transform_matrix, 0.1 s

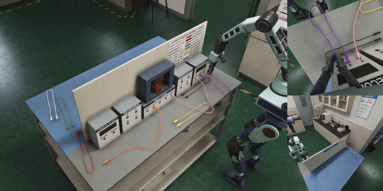R 510 83 925, 8 7 -99, 9 99 8, 11. Base. Camera -222 1429 2096, 53 -48 -70, -67 -74 0
matrix: -0.993 0.086 0.083 0.510 0.092 0.993 0.074 0.083 -0.076 0.081 -0.994 0.925; gripper: 0.011
base: 0.000 0.000 0.000

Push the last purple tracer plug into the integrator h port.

matrix: -0.994 0.068 0.083 0.500 0.073 0.996 0.051 0.134 -0.079 0.057 -0.995 0.929; gripper: 0.000
